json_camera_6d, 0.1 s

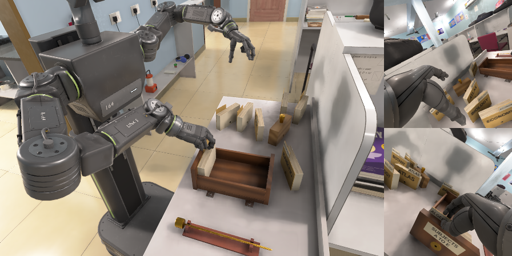R 39 56 746, 35 65 68, 92 -10 -38, 12, tips 13 31 102, 19 56 105, 6 55 104, -8 34 50, -18 34 46. L 193 -275 929, 8 98 20, -66 -10 74, 81, tips 13 11 103, 20 -89 104, 6 -89 105, -8 -34 56, -18 -33 50. Base. Camera 598, -8 -80 -59
{"right": {"position": [0.039, 0.056, 0.746], "rotation": [0.183, -0.755, 0.629, 0.919, -0.097, -0.383], "gripper": 0.012, "thumb": [0.013, 0.031, 0.102], "index": [0.019, 0.056, 0.105], "middle": [0.006, 0.055, 0.104], "ring": [-0.008, 0.034, 0.050], "little": [-0.018, 0.034, 0.046]}, "left": {"position": [0.193, -0.275, 0.929], "rotation": [-0.745, 0.186, -0.640, -0.662, -0.096, 0.743], "gripper": 0.081, "thumb": [0.013, 0.011, 0.103], "index": [0.020, -0.089, 0.104], "middle": [0.006, -0.089, 0.105], "ring": [-0.008, -0.034, 0.056], "little": [-0.018, -0.033, 0.050]}, "base": [0.000, 0.000, 0.000]}

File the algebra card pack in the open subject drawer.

{"right": {"position": [0.038, 0.050, 0.743], "rotation": [0.184, -0.755, 0.629, 0.919, -0.095, -0.383], "gripper": 0.024, "thumb": [0.011, 0.016, 0.105], "index": [0.020, 0.054, 0.105], "middle": [0.006, 0.055, 0.105], "ring": [-0.008, 0.035, 0.053], "little": [-0.018, 0.033, 0.047]}, "left": {"position": [0.195, -0.269, 0.925], "rotation": [-0.728, 0.195, -0.657, -0.680, -0.085, 0.729], "gripper": 0.073, "thumb": [0.013, 0.003, 0.104], "index": [0.020, -0.078, 0.105], "middle": [0.006, -0.081, 0.105], "ring": [-0.008, -0.034, 0.056], "little": [-0.018, -0.033, 0.051]}, "base": [0.000, 0.000, 0.000]}
